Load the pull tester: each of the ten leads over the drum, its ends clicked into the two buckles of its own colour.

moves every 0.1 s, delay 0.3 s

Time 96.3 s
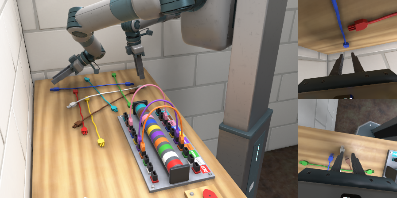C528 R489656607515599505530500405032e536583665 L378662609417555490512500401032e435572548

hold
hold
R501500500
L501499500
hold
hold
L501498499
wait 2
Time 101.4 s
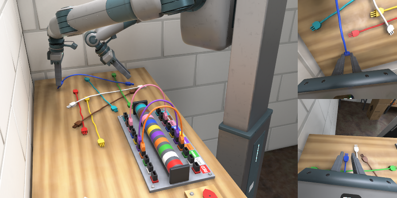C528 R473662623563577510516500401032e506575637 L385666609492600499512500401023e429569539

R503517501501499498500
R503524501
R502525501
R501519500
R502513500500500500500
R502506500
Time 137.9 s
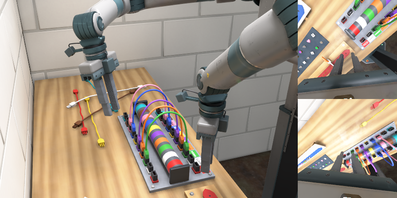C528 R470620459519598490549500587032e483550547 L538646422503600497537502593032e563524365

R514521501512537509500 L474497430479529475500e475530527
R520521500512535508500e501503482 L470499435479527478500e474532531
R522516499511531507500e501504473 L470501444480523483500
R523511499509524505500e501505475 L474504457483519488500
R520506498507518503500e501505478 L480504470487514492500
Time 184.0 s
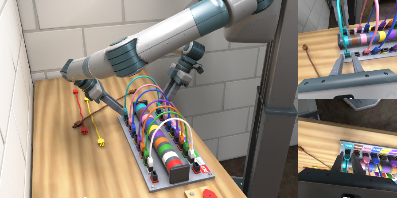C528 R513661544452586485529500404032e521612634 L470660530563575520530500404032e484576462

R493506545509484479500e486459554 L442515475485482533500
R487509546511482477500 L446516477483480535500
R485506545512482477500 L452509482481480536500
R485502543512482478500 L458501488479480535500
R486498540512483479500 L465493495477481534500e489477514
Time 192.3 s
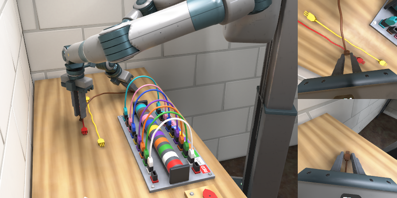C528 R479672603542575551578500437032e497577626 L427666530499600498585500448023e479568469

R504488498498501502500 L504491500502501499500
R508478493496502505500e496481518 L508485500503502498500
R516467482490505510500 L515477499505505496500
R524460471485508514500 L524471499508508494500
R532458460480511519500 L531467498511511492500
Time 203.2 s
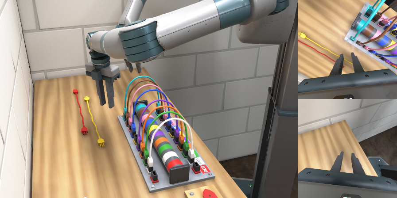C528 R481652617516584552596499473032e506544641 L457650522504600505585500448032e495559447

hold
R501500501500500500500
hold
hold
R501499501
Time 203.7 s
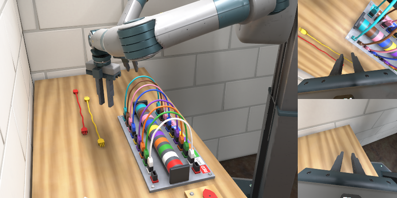C528 R478652620513581557597500477032e505546639 L456649523501600502587500452032e494559449

B506499506
B516499515
B526498526
B534498534
B541498540
L500500500 B544498543
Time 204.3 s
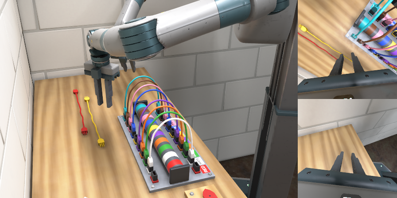C528 R473651617511581558598500480032e501546638 L454648519501600502589500454032e493559447

B542498542
B537498538
B530499531
B521499522
B510499511
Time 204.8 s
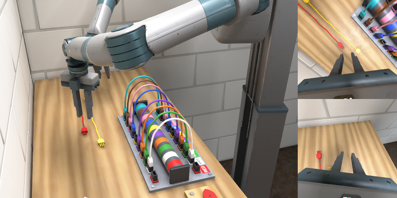C528 R442652598504581559600500494032e469546624 L437650499501600502595499468032e489559434

hold
hold
hold
hold
hold
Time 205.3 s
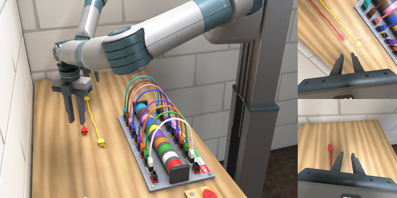C528 R433652590500581559600500500032e455546616 L434649491501600503596500473032e488559427

hold
hold
hold
R492499506504497500500 L500498502497496501500
R479500512509493501500 L496499502493491502500
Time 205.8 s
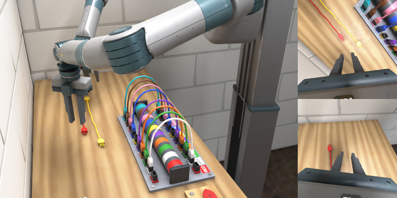C528 R433652590500581559600500500032e455546616 L434649491501600503596500473032e488559428

R458502522517486502500e502522476 L491500504487483503500
R443502530523480503500e504530472 L487500505482477503500
R437506532525478504500e506542471 L485500505480475503500
R442511529523479505500e509547476 L486499505480477502500
R460518520517485504500e511548483 L491498503486484501500
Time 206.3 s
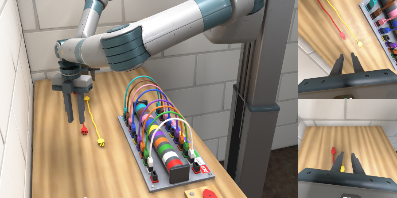C528 R425652594494574567600500509032e455548612 L432649491500600494599499484032e485559431

R479522512
R493520505 L500498500
R499514501
hold
hold
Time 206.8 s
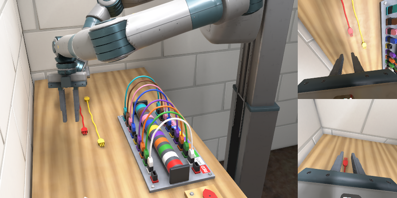C528 R406659603476555580595499530032e458565604 L427650493502597474600500509032e477558446

hold
hold
hold
hold
R502508500e505514497
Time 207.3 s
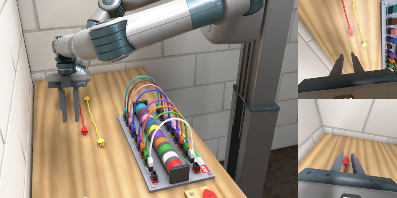C528 R406661603474554580595500531032e460569603 L427649493502597474600500509032e476558446

R502517500e509524497
R502525501
R502526501
R502520501
R502513500
R501506500
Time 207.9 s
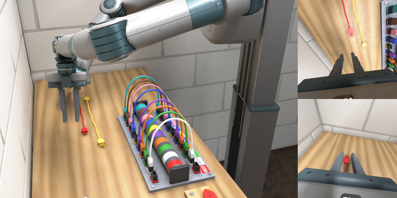C528 R406666603474554580595500531032e461574602 L428650493502597474600500509032e476559446

hold
hold
hold
hold
R502499501499500500468 L501499501
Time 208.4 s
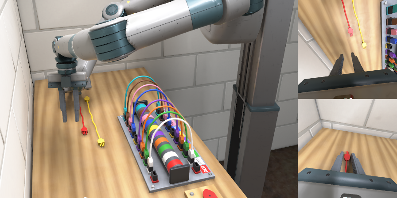C528 R406672603474554580595500531032e464579600 L428649493502597474600500509032e476558446

L502498502
L502498503
R501498500499500500500 L502498504499500500500
R501496500494500499500 L502500504498499500500
R501493500487500497500 L503502505495498500500
R502491499476500493500 L505504511491497499500
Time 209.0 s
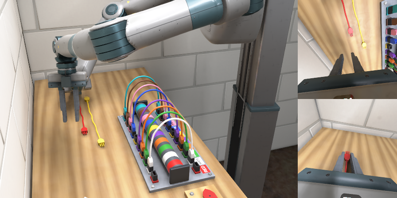C528 R406672603474555580595500531023e463579601 L428649493502597474600500509032e476558446

R502489497467500490500 L507505520485496498500
R503489494460500487500 L510506529480494498500
R504489490456500486500e504471581 L512507535477492497500
R505490488457500487500 L513509537475491497500
R504490486460500489500 L513514535476491496500
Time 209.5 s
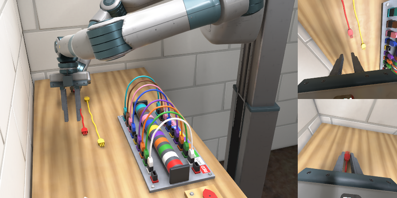C528 R406670602478571567595500531023e460571615 L429651496504594466599500512032e473560454

R504492488469500491500 L512519528481493497500
R502494491478500494500 L509523519486495498500
R502496493 L506520509
R501497495494500499500 L504515503
hold
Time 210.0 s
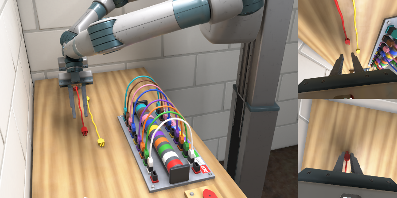C528 R408667598494598519595500531023e463563643 L433656510515578440597499523032e468568486

L501503499
R502499500 L501501500500500500500
L501500500
hold
hold
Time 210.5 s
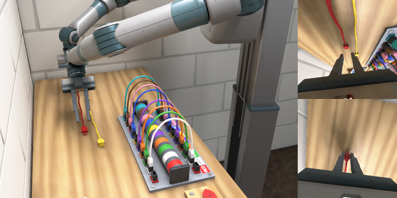C528 R408666597497600508595501531023e464564648 L434662512517574435597500526032e470574496

hold
hold
R501498497 L501499497
L502499496
hold
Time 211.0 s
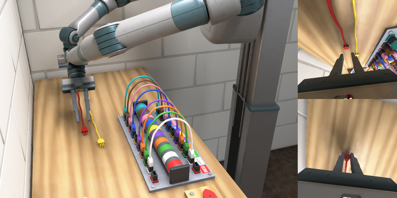C528 R408666597497600508595501531023e464564648 L434662512517574435597500526032e470574496

hold
hold
hold
L501507500502499501500
L501516500503498501500
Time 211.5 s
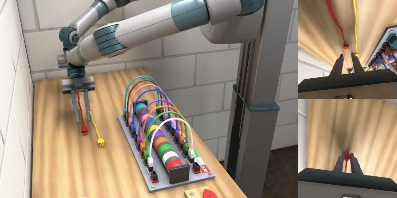C528 R408666596497600508595501531023e464564647 L434662511517574435597500526032e470574495

L501523500503497501500e506512510
L501524500502498501500
L502518500
L502512499
L501505499
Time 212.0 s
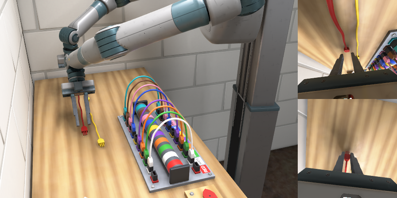C528 R408666596497600508595501531023e464564647 L434667512518575437596500528032e471576496

hold
hold
hold
hold
hold
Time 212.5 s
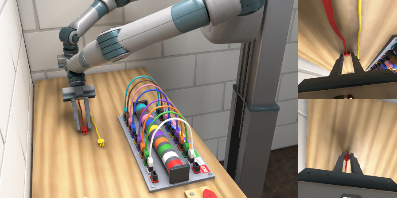C528 R408666596497600508595501531023e464564647 L434671512518576437596500528032e472579498

hold
L502499500
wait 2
R501498499 L502499499500500500468
R501497499
R501496499
R501495498 L501497499501500500500
R501490497499499499500 L501487499503500501500
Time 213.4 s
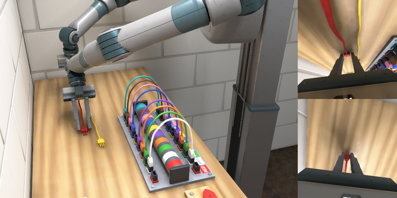C528 R408666596497600508595501531023e464564647 L434671512518576437596500528028e472579499

R499482493497498498500 L500474499507499502500
R495470484493496497500 L500460499515497504500
R491459474488493495500 L499449500523495506500
R488454467485491494500e494487491 L499444500529493509500e497459414
R487454464483490493500e493489486 L499445501533491510500
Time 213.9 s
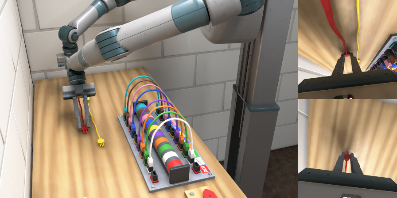C528 R408664596497600507595500532023e464562648 L434669512517578439596501528023e471577495

R488459467484491494500 L499452502532491511500
R491468473486493495500 L500463503528492509500
R495478480490495496500 L501474503520494507500
R498487488494496497500 L502484502513496504500
R499493494 L502492502507497502500
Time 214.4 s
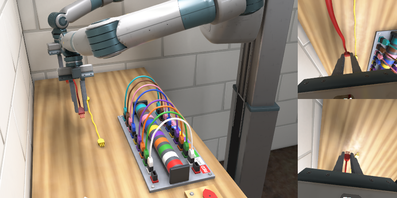C528 R403647584506599489591499542023e462557645 L433649513510596473593501537023e471562462

hold
R501498499499500500500
hold
hold
hold
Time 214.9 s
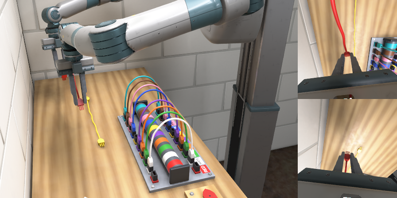C528 R401642579511597480588499547023e461557642 L433642514504600492591500542023e476561448

hold
R502499500
R502499501
hold
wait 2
B500500501
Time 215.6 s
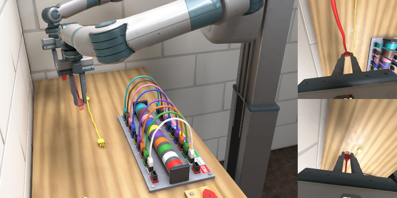C528 R401642579511597480588500547023e461557643 L433642514504600492590500543023e476561448

B498504507
B495510518
B491517531
L503498495501500501500 B488524544
B484530555
B481535564
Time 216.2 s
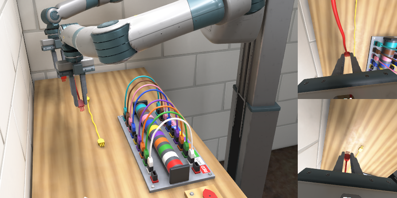C528 R401642574512597479587500549023e460557638 L434642509505600492589500545023e479561444

B479538571
B477540576
B476540578
B477540577
B478539575
